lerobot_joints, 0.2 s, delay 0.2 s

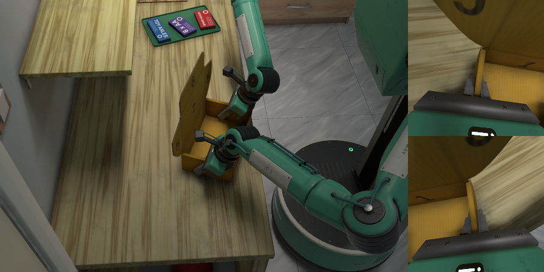R joints 89 8 -118 104 -126 82 -51, 545 0 26, 50 -20 -84, -38 -92 0, 9. L joints 71 50 -93 106 48 -51 47, 636 206 27, 51 -21 -83, -38 -93 -1, 9. Torso joints 603. Base. Camera 686 908 1048, -6 -63 -78, -100 8 0
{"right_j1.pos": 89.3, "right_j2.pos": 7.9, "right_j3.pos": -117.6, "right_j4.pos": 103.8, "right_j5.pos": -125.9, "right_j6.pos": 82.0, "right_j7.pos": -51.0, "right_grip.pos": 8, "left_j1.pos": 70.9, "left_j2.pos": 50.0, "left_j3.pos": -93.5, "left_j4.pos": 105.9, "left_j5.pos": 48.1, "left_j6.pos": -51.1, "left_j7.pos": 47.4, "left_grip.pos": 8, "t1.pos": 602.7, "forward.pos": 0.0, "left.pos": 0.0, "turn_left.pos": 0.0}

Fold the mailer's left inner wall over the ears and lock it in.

{"right_j1.pos": 89.5, "right_j2.pos": 7.8, "right_j3.pos": -117.6, "right_j4.pos": 103.8, "right_j5.pos": -125.7, "right_j6.pos": 82.0, "right_j7.pos": -51.0, "right_grip.pos": 6, "left_j1.pos": 71.1, "left_j2.pos": 50.0, "left_j3.pos": -93.3, "left_j4.pos": 105.8, "left_j5.pos": 48.7, "left_j6.pos": -51.3, "left_j7.pos": 46.9, "left_grip.pos": 4, "t1.pos": 600.1, "forward.pos": 0.0, "left.pos": 0.0, "turn_left.pos": 0.0}
